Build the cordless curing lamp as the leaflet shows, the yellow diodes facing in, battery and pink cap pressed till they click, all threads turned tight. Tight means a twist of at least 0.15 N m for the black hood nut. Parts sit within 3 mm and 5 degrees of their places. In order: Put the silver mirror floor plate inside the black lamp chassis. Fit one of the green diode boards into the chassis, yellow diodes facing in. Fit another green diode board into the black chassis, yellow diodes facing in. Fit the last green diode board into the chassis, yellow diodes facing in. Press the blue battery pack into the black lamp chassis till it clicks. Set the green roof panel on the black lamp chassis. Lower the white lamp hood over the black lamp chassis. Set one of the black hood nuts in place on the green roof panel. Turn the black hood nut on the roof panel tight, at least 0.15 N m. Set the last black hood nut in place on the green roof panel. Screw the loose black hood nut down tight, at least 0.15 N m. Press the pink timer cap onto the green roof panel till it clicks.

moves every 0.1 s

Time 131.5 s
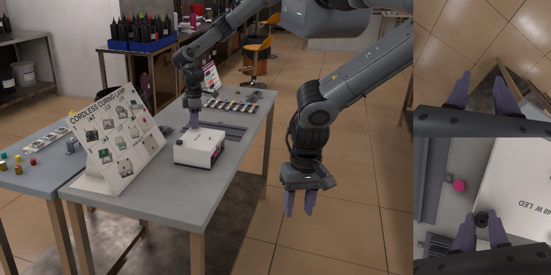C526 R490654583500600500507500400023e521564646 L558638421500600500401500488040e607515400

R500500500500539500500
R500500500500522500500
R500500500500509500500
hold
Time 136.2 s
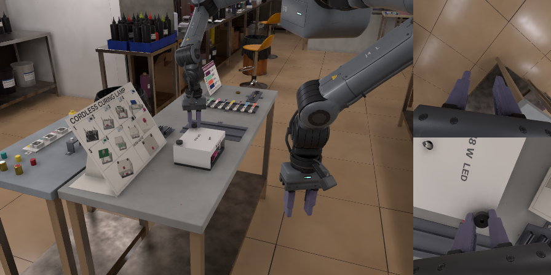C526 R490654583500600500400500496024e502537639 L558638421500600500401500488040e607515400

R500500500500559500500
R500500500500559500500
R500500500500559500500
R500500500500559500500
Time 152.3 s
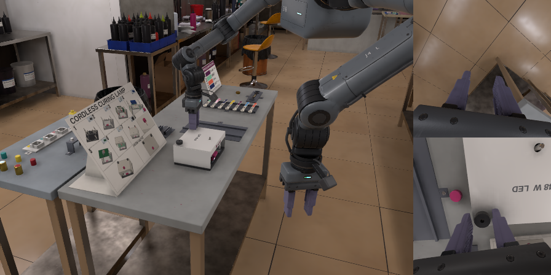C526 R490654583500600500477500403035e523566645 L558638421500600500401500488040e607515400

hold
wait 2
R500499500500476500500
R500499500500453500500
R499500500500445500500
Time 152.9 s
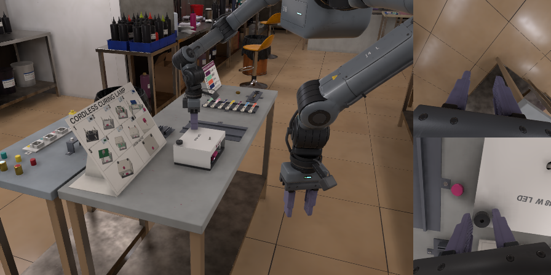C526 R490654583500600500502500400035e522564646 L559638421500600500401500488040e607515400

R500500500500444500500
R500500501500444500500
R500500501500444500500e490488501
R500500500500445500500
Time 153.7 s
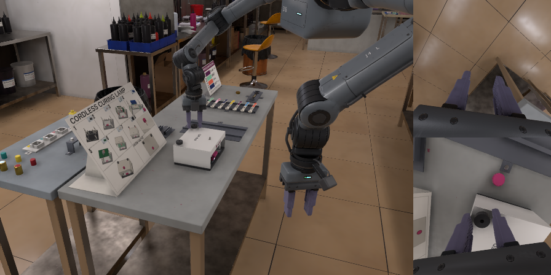C526 R490654583500600500597500526035e515556646 L559638421500600500401500488040e607516400

R500500499500444500500e491488498
R500500499500444500500
R500500500500445500500
R500500500500445500500
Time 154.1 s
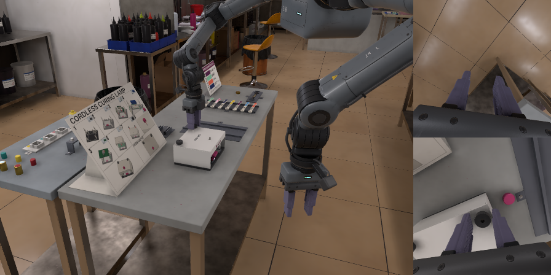C526 R490654583500600500545500589035e511551645 L558638421500600500401500488040e607515400

R500500500500444500500
R500499500500444500500e491486497
R500499500500444500483
R499500500500444500500
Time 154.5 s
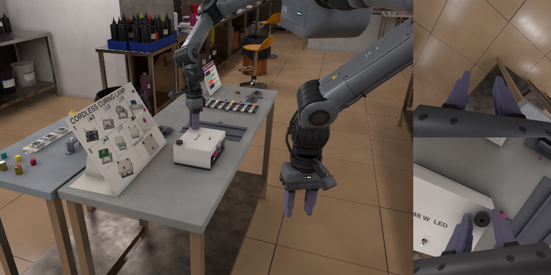C526 R490654583500600500462499592035e508546643 L558638421500600500401500488040e607515400

R500500500500448500500
R500500500500468500500
R500500500500489500500
hold
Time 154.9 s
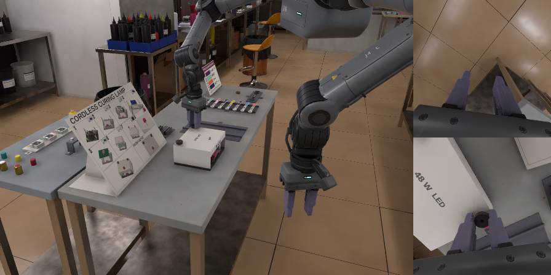C526 R490654583500600500422500563025e506543642 L558638421500600500401500488040e607515400

R500500500500500500492
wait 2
R500500500500523500500
R500500500500546500500
R500500500500553500500
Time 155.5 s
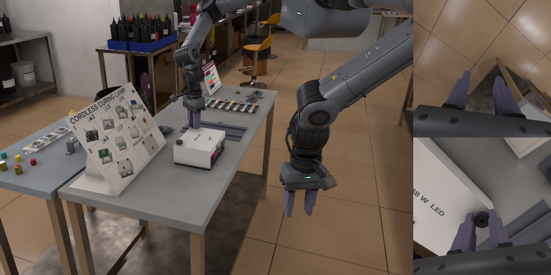C526 R490654583500600500447500585025e507546643 L558638421500600500401500488040e607515400

R500500500500553500500e506508504
R500500500500553500500
R500500500500554500500
R500500500500554500500
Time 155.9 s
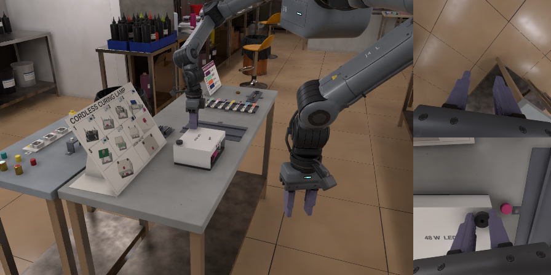C526 R490654583500600500526500597025e510550645 L558638421500600500401500488040e607515400

R500500500500553500500
R500500500500553500500
R500500500500554500500
R500500500500554500500e506507502
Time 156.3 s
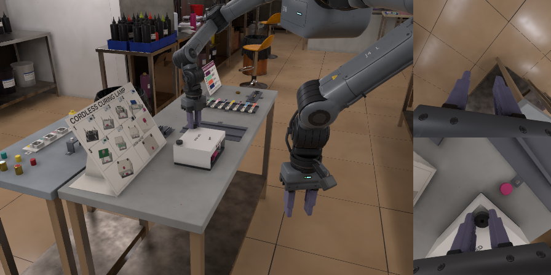C526 R490654583500600500588500547025e514555646 L559638421500600500401500488040e607515400

R500500500500553500500
R500500500500553500500
R500500500500554500500
R500500500500554500500
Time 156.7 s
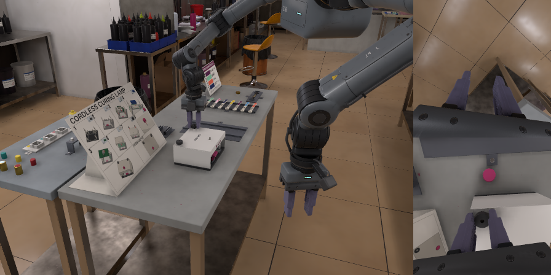C526 R490654583500600500598500479025e517559646 L559638421500600500401500488040e607515400

R500500500500553500500
R499500499500543500500
R500500500500531500500
R500500500500517500500
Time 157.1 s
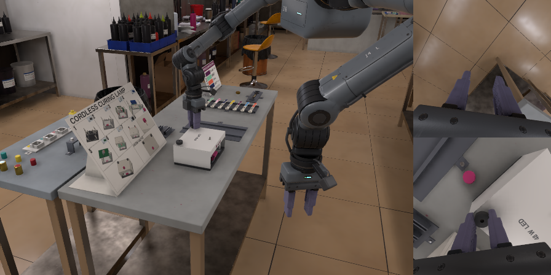C526 R490654583500600500558500418024e520563646 L559638421500600500401500488040e607515400

hold
R500500500500502500500
hold
R500500500500502500516
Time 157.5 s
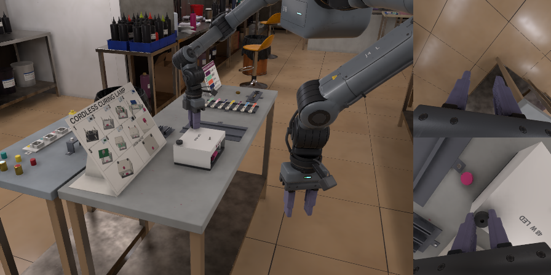C526 R490654583500600500554500416023e521563646 L558638421500600500401500488040e607515400

Re497497500
hold
hold
R500500500
hold
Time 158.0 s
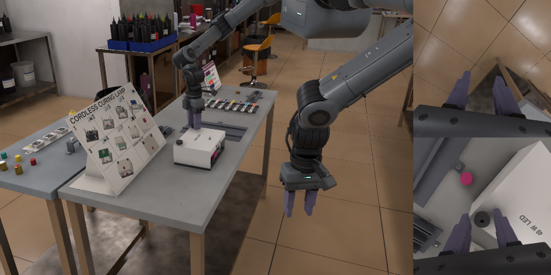C526 R490654583500600500553500415039e520562646 L558638421500600500401500488040e607515400

R500499500500498500500
R500493500500486500500
R501487502500477500507e490484504
R507486510500487500500e495482512
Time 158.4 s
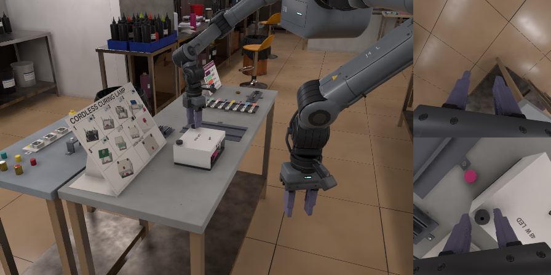C526 R490651583500600500568500426039e518559647 L559638421500600500401500488040e607515400

R514491520500504500500
R521503528500514499500
R522515529500518500500
R515528520500517500500
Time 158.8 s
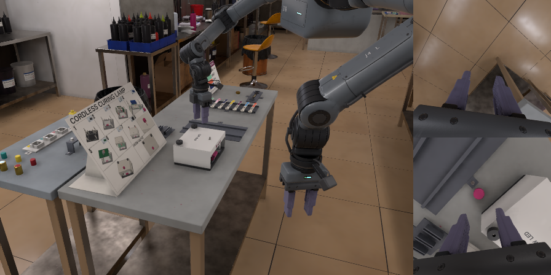C526 R498652594500600500556500417046e525556657 L559638421500600500401500488040e607515400

R507536509500515500500
R501534501500509500500
R500527500500504500500
R500515501
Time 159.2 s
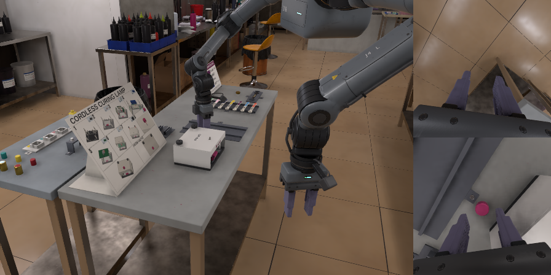C526 R500666596501600500542500409046e528562656 L559638421500600500401500488040e607515400

hold
hold
hold
R500508499
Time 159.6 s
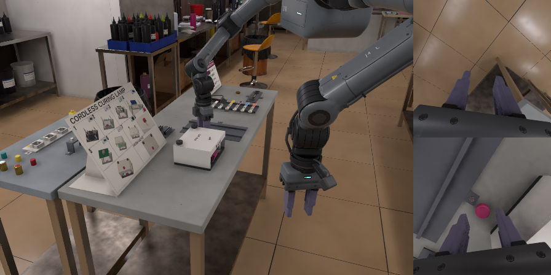C526 R500668596500600500542500409046e528562655 L558638421500600500401500488040e607515400

R500516499
R501518500
R500515500500500501460
R499510500500500501460
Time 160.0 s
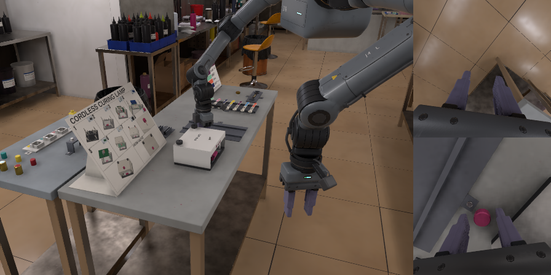C526 R500675596500600500542500409046e529565653 L558638421500600500401500488040e607515400

R500506500500500500460
hold
R500500500500500500460
R500500500500500500470
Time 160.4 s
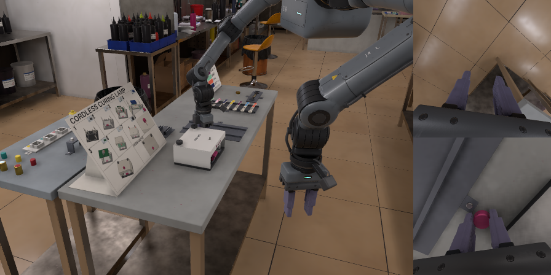C526 R500676596500600500542500409026e529566652 L558638421500600500401500488040e607515400

R500500500
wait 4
R500485500500497500500e496491506
R500468500500494500500e494484511
R499455499500487500500e492480513
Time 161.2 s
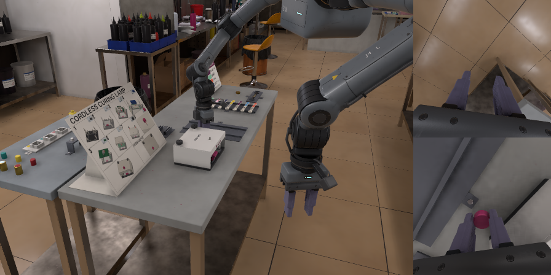C526 R500671596500600500545500411026e528562655 L559638421500600500401500488040e607515400

R501449492500481499500
R504452477500478499500
R506461462500476500500e475491480
R509473450500476500500e462487464
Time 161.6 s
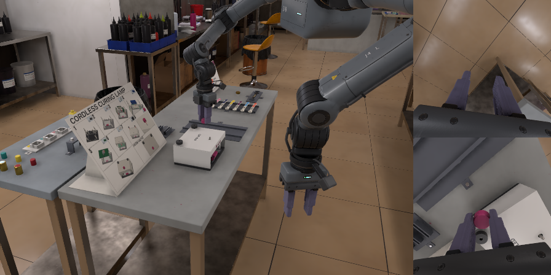C526 R501651589500600500569500427026e521556654 L558638421500600500401500488040e607515400

R509481445500478499500e455482452
R509485445501480499500e457479446
R509487450500482500500e465479446
R507494462500485500500e479487459
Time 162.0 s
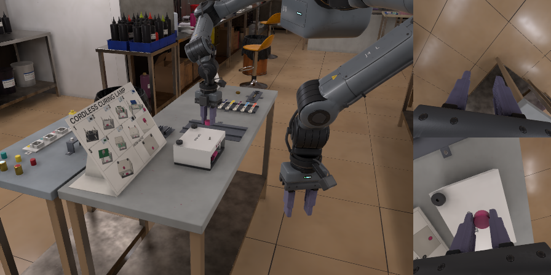C526 R505642566500600500589500454026e503547632 L558638421500600500401500488040e607515400

R505501476500489500500e491498474
R503502488500494500500
hold
hold
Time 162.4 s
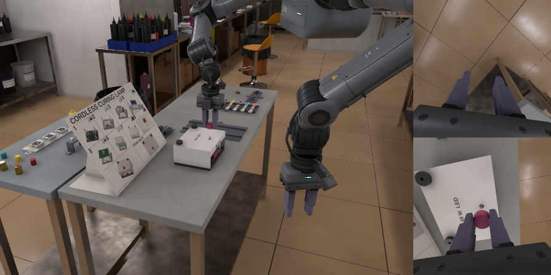C526 R507642556500600500594500466026e500547624 L559638421500600500401500488040e607515400

hold
R499511500
R499521500
R500521500
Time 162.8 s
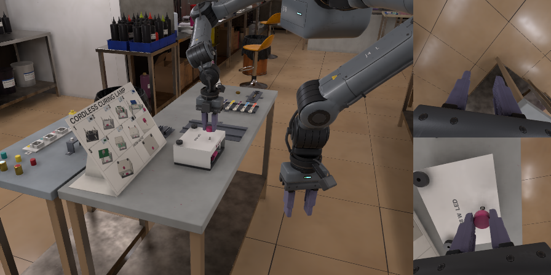C526 R506646556500600500594500466026e501549624 L558638421500600500401500488040e607515400

R500516500
R500511500
R500507500
R500504500
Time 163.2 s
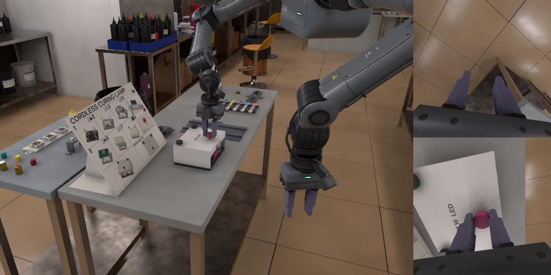C526 R506652556500600500594500466026e502552623 L559638421500600500401500488040e607515400

R500503500
R500503500
R500504500
hold
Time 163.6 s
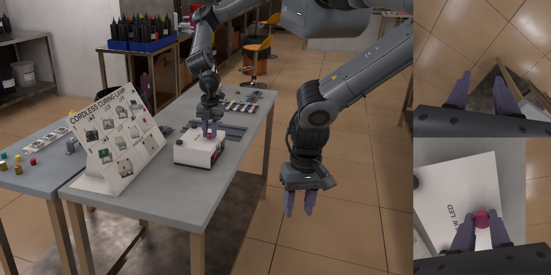C526 R506652556500600500594500466026e503552623 L558638421500600500401500488040e607515400

hold
hold
hold
R500502500
R500504500
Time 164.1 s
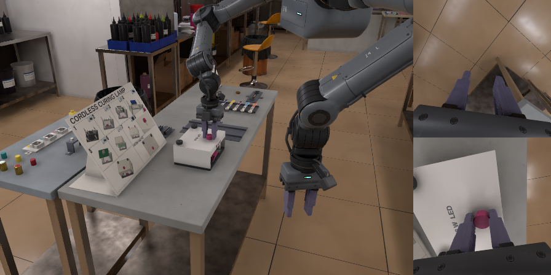C526 R506654556500600500594500466026e503553623 L558638421500600500401500488040e607515400

R500505500
R500506500
R501507500
R501509500500501500500
hold
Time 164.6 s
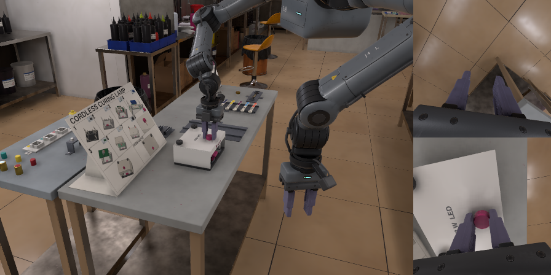C526 R506654556500600500594500466026e503553623 L558638421500600500401500488040e607515400

hold
hold
R500504500
R500500500500500500515
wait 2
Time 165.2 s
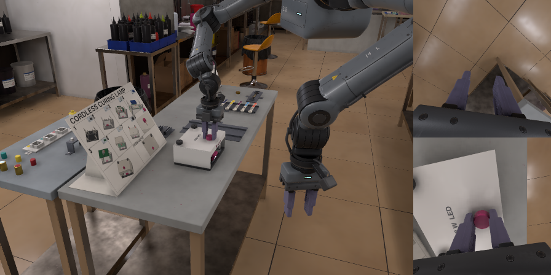C526 R506654556500600500594500466026e503553623 L559638421500600500401500488040e607516400

hold
hold
hold
R500497500
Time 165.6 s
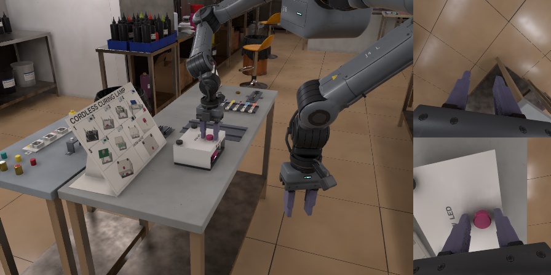C526 R506654556500600500594500466041e503553623 L558638421500600500401500488040e607515400

R501485501
R505471504500500500540
R517465513500500500540e493479514
R529466522500500500539e492471517
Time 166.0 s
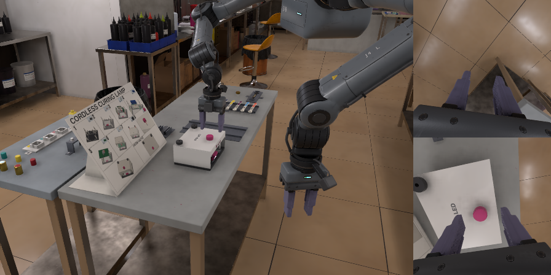C526 R510643559500600500594500466070e501548627 L558638421500600500401500488040e607516400

R538472528e493470517
R540478528e497479517
R533484523e501490514
R522489517e500491508
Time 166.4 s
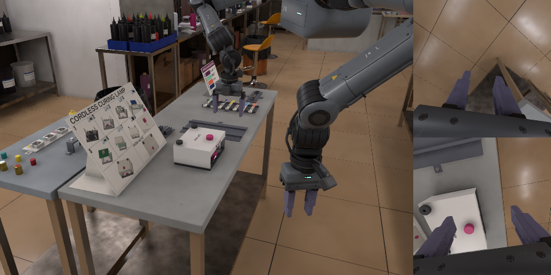C526 R526633570500600500594500466094e500538634 L559638421500600500401500488040e607515400

R511495508e498493503
R503499502
hold
R500500500
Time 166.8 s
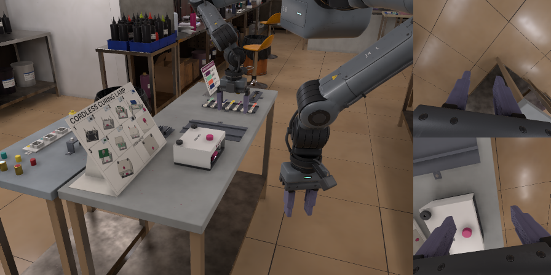C526 R529632572500600500594500466094e500537635 L558638421500600500401500488040e607515400

R500500500
hold
hold
hold
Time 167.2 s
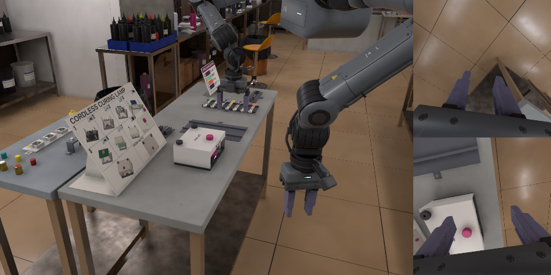C526 R529632572500600500594500466094e500537635 L558638421500600500401500488040e607515400

hold
hold
hold
hold
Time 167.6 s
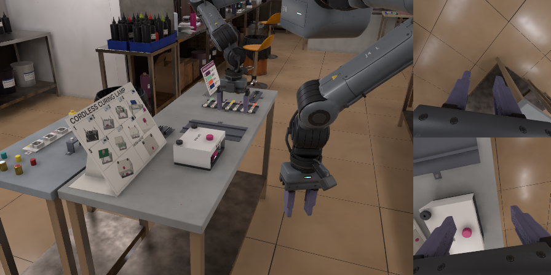C526 R529632572500600500594500466094e500537635 L558638421500600500401500488040e607515400

done
